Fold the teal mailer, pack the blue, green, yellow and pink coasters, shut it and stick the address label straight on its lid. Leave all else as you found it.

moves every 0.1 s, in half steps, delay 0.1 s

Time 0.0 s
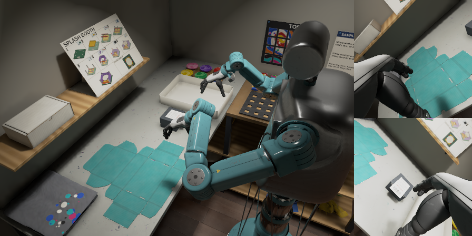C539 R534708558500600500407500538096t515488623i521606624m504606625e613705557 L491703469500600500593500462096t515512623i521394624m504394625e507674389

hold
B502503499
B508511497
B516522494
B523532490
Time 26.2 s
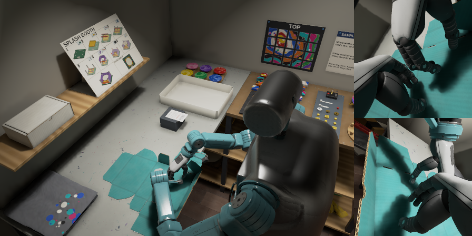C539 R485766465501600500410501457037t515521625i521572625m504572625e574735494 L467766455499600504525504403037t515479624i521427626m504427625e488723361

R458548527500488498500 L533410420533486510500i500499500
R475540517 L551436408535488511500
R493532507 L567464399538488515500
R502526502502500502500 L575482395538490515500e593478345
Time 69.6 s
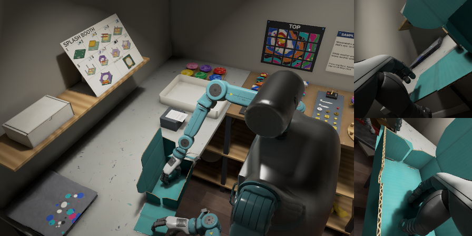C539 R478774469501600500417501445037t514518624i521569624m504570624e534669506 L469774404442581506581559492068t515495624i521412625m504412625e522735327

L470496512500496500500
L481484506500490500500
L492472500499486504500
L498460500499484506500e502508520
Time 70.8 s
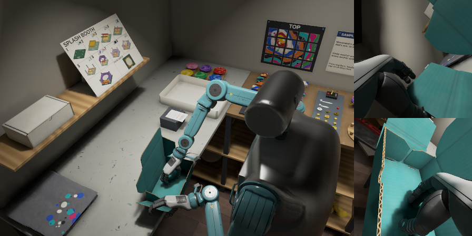C539 R478774469501600500417501445037t514518624i521569624m504570624e534669506 L468750412433573486571569515068t514495624i521412625m504412625e524742350

L507502558504514479500t502497501
L503522556505528473500
L499530547503534475500t503498501
L497524527501522485500
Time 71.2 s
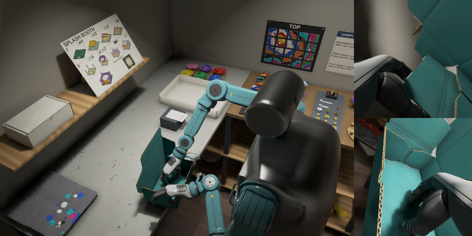C539 R478774469501600500417501445037t514518624i521569624m504570624e534669506 L471750424444583496582556506066t514493625i521412625m504412625e524743356

hold
L497504505t502501500
hold
Lt502502500
L492514510499516496500t502502500
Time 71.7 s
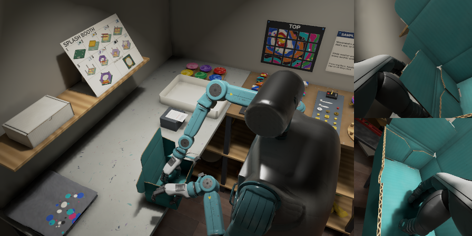C539 R478774469501600500417501445037t514518624i521569624m504570624e534669506 L471752426447585499585553501065t515492625i521412625m504412625e524743356

L489530518500536490500e470490453
L490530522500548490500t501502499
L492520522499548494500
L496510521500554498500t501502499
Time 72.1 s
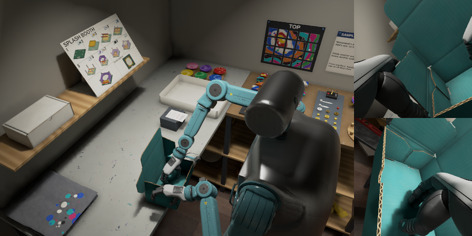C539 R478774469501600500417501445037t514518624i521569624m504569624e534669506 L470756429452587510585549483067t516494625i521412625m504412625e519741348

L500504520499564496500
L504502518496572493500t499500500e424440424
L508506521494574489500i502500500e414428438
L507514523484560483500i502500501e415434472
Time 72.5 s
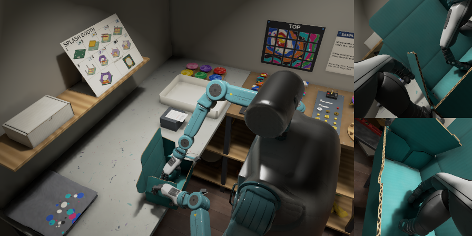C539 R478774469501600500417501445037t514518624i521568624m504569624e534669506 L470757433463589527571546447069t517495624i518412625m504412625e508733334

L500524520475540476500i503501501
L493532516468520472500i503502501
L490538512461504469500
L490542510464494471500i500500499
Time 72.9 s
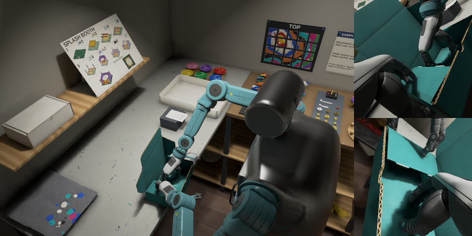C539 R478774469501600500417501445037t514518624i521569624m504569624e534669506 L472760436484596522556528422069t516495624i521412626m504411625e492722333

L489546504469490476500
L487536498472510493500m500504501
L489524498476542515500m499504500
L484516499478562535500m499505500
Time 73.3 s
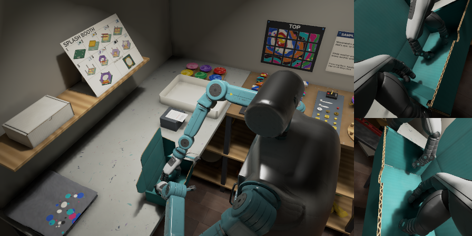C539 R478774469501600500417501445037t514518624i521569624m504570624e534669506 L472767437497600501557502418070t516495624i521412625m505409625e487721343

L472508504479566549500
L463504509484564562500e480474500
L462502512490562571500
L465502509498558572500
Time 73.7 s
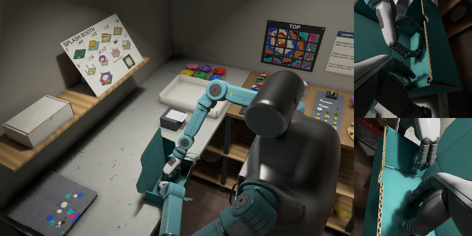C539 R478774469501600500417501445037t514518624i521569624m504570624e534669506 L466768437462593496514502401068t516495624i521412625m504413625e482715343

L469502508504554569500
L477504507505536548500m499500500
L489506504502516522500i500502501m500498500
hold
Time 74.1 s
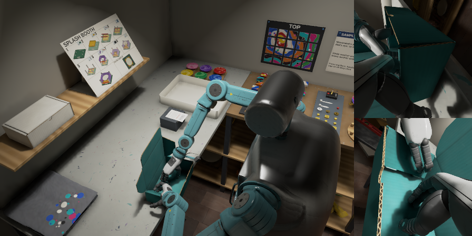C539 R478774469501600500417501445037t514518624i521569624m504570624e534669506 L459767440427566518476500403068t516495624i521411625m504414625e483715339

hold
hold
Li500502500
Lt501488501i500499500m500510500
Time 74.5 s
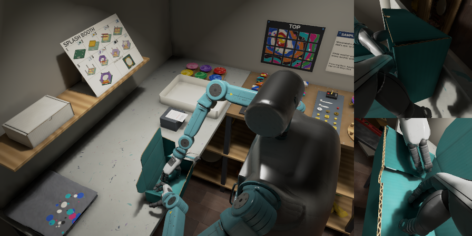C539 R478774469501600500417501445037t514518624i521569624m504570624e534669506 L459767440426564519475500403069t516495624i521411626m504412625e484715338

Lt502479501i500501500m500510502
Lt502479501i500516500m499509502
Lt502484500i500516500m500509502
Lm499509501
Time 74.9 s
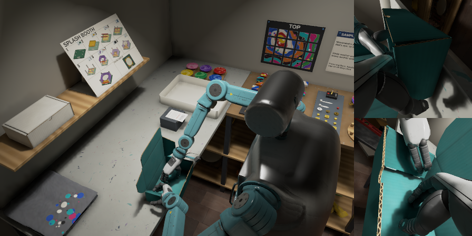C539 R478774469501600500417501445037t514518624i521569624m504570624e534669506 L459767440426564519475500403046t517478625i521413626m504420627e484715338

Lm500511499
L496502501m501513498
Lm501513497
Li500504500
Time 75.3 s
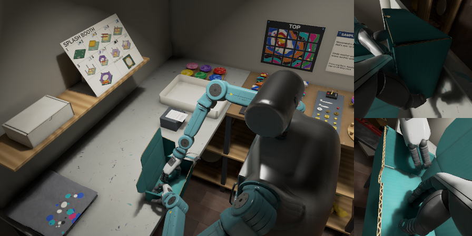C539 R478774469501600500417501445037t514518624i521569624m504570624e534669506 L459767440426564519475500403028t518470625i521424626m503430628e484715339

Li500503500
hold
hold
hold
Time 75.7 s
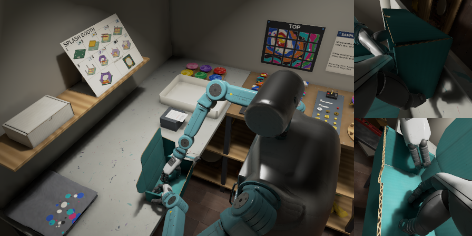C539 R478774469501600500417501445037t514518624i521569624m504570624e534669506 L459767440426564519475500403024t519469625i521428626m504433628e484715339

Lt497496500i500505500m500505498
L496502501t497495500i500506500
Lt497494500i500501500
L496502503
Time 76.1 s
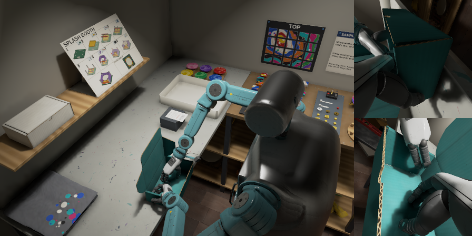C539 R478774469501600500417501445037t514518624i521569624m504570624e534669506 L459767440426564519475500403019t516466625i521431626m504434627e484715339

Lt500488496i500510498m501508497
Lt502477490i499519495m501512495
Lt504468484i499523492m501515493
hold
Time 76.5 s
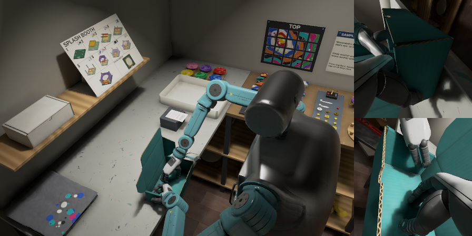C539 R478774469501600500417501445037t514518624i521569624m504570624e534669506 L459767440426564519475500403015t516464625i521433626m504436626e484715339

Li499521492m501515494
hold
hold
hold
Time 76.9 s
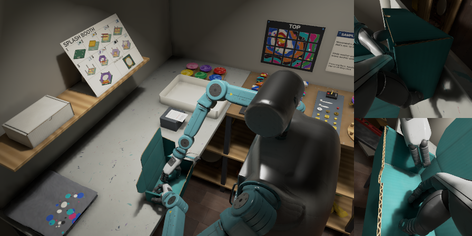C539 R478774469501600500417501445037t514518624i521569624m504570624e534669506 L459767440426564519475500403014t516464624i521434625m505436626e484715339

hold
hold
hold
Li499515495m500512495
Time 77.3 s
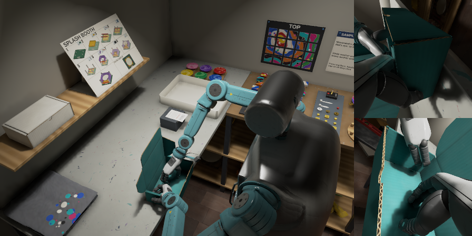C539 R478774469501600500417501445037t514518624i521569624m504569624e534669506 L458767440425564519475500403008t517462624i521439624m505439625e484715339

L501502506
hold
hold
L502512508t503475488i500509497m500509496
L502522508t502480491i501506498m500508497
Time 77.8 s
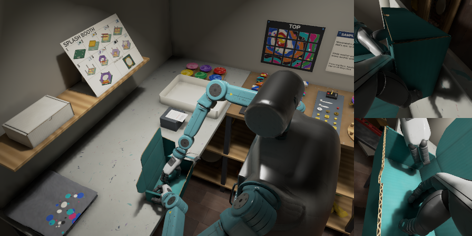C539 R478774469501600500417501445037t514518624i521569624m504569624e534669506 L458767440425564519475500403004t516460623i520442623m504440625e484715339

L501530506t503482493i501503499m500506498
L501538506t504484494i500502499m500505498
L499538506t507486495i500501500
L499534506t505487495i500503499
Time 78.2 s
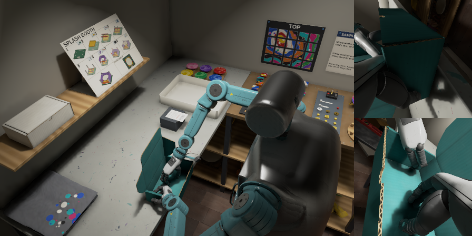C539 R478774469501600500417501445036t514518624i521569624m504569624e534669506 L458770440425563519475500403005t512461623i521442623m504441625e485717339

L499536504t505487496i500502500m500504499
R505536505 L499536504t505487496
Li499500500m500502499
Lt506487496
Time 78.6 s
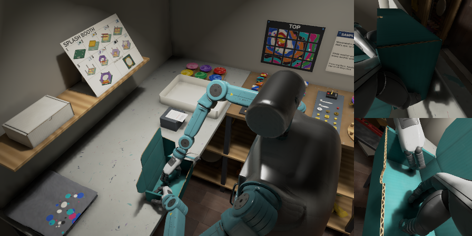C539 R478774469501600501416501445036t514518624i521569624m504569624e534670506 L459772440427566519475501403006t511464624i521443623m504442624e485717340

Li500499500
L496530503501500506500
hold
R505524505t501508500i500500501m500501501 L496522503t507479492i500505498m501504498
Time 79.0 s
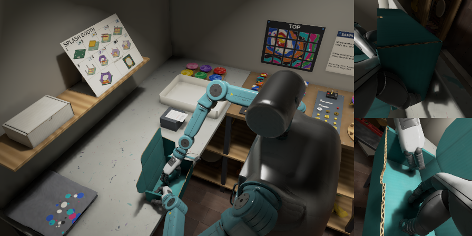C539 R478774469501600500416501445036t514518624i521569624m504569624e534670506 L459772440428567518476500403007t510464624i520443623m504443624e485717340

R505504505498498498500t501505500i500502501m500503501 L496508503t508470486i500511495m501507496
R505492507t501501500i500504501m500504501 L496502503t508470486
R505488507500496500500t500497501i500504501 L496500503t508470486i499511495m500509496
R503488504m500503500 L498500500
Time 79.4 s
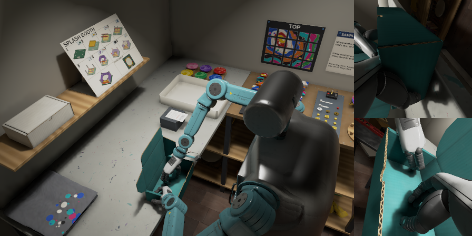C539 R479773470502600499417501444034t515523624i521571625m504572625e535669508 L459772440428567518476500403004t511462623i521444623m505442624e484717340

Rt500498500m500501500 Lt507472487
Li500512495
hold
hold
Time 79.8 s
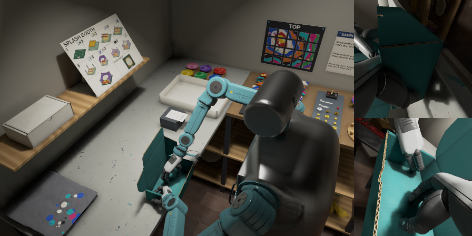C539 R479772470502600500418501443040t515519624i521574626m504574625e535667508 L459771440427565519475500403004t511461623i520443623m504442624e485717339

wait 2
R500502500
R502502498
hold
R500502500
hold
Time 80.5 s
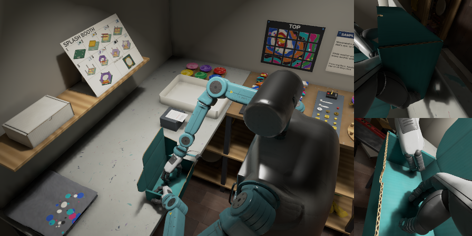C539 R480772470502600500418501443040t515519624i521574626m504574625e535667508 L459771440426565519475500403004t511461623i521443623m504442624e485717339

hold
B501499500
B507495502
B519488505
B532480509
B541473511
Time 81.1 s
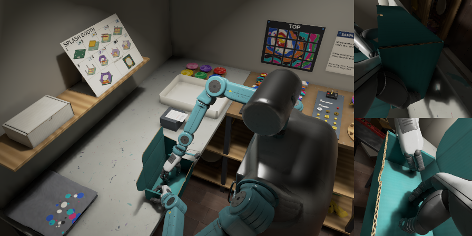C539 R478771472501600500418501442040t515519624i521574626m504574625e532667512 L457771443426565519476501403004t511461623i521443623m504442624e484717342

B546469513
B546469513
B542472512
B533478509
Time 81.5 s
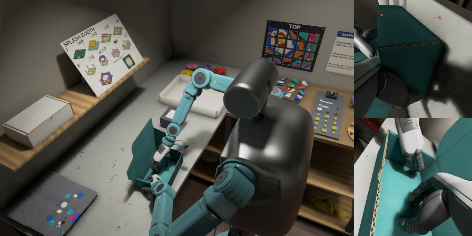C539 R464772489502600500420501439040t515519624i521574626m504574625e518667530 L444771459426566516479500402004t511461623i521444623m504441624e475717359

B522486506
hold
hold
hold
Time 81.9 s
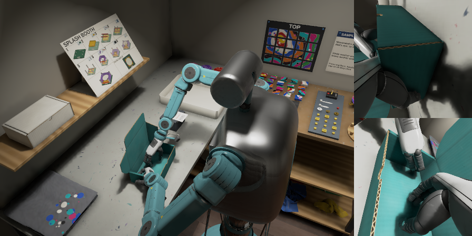C539 R456772498502600500422501438040t515519624i521574626m504574625e509667540 L437772468426566514481500402004t511461623i521444623m504441624e470717368

hold
hold
hold
hold
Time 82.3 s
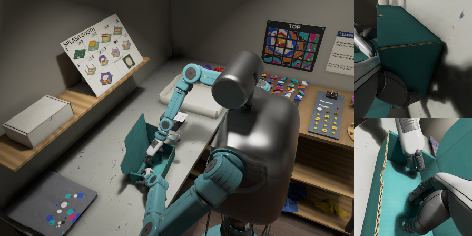C539 R456772497502600500422501438040t515519624i521574626m504574625e509667539 L437771467426566514482500402004t511461623i521444623m504441624e470717368

R517496495498494492500 L500500500500500500500
R535494491496490482500 Lt506473487m501511495
R541492490496490478500
R535492493498490482500e506496509 Lt505479492i499508497m501509497
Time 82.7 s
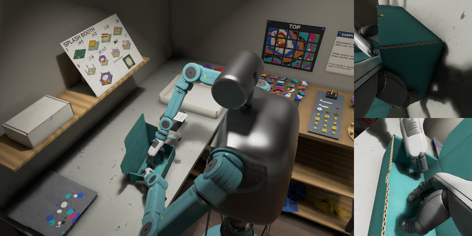C539 R460771496507600499424505435040t515519624i521574626m504574625e510666539 L437771467427567514481500402004t511461623i521443623m504442624e470717368

R522496496500494488500e506502509 Lt505481493i499507498m500508497
Re503500504
Lt505479492i500508497m500509496
Lt505476490i500510496m500510496
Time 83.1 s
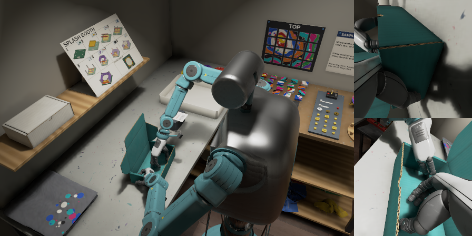C539 R465770495517599499428511432040t515519624i521574626m504574625e510665541 L437771467426566514481500402005t511462624i520443623m504442625e470717368

R500500500 Lt506473488i500512495m500511495
Lt505475489i499511495m500510495
Re506508509 Lt506473488i499512495m501511495
Lt505480492i499507497m501508496
Re512518518 Lt505481492
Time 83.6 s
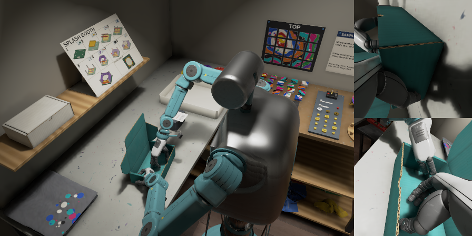C539 R465770495517599499428511432040t515519624i521574626m504574625e511666541 L437771467426566514481500402004t511461624i521444623m504442624e470717368

R500500498e515522522
Re517528525
Re519530525 Lt504479492i499508497
Re524536526 Lt504481492i499507497
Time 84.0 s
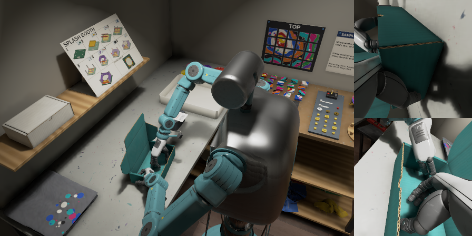C539 R465770495517599499428511432040t515519624i521574626m504574625e513670545 L437771467426566514481500402004t511462623i521443623m505442624e470717368

Re528542527 Lm500508497
Re530552527 Lt504481493
Re533556524
Re535560520 Lt505478491i500509497m500509496
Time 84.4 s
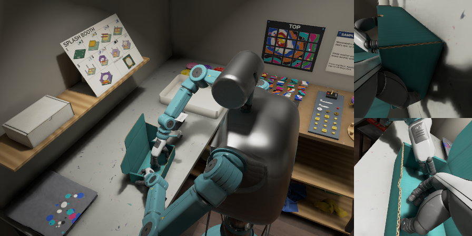C539 R465770495517599499428511432040t515519624i521574626m504574625e519679550 L437771467426566514481500402004t511462623i520443623m504442624e470717368

Re535562513 Lt505475489i500511495m500510495
Re534564507 Lt504481492i500507497m500508496
Re533564502 Lt505478491i500509496m501509496
Re532564496 Lt504481493i500507498m501508497
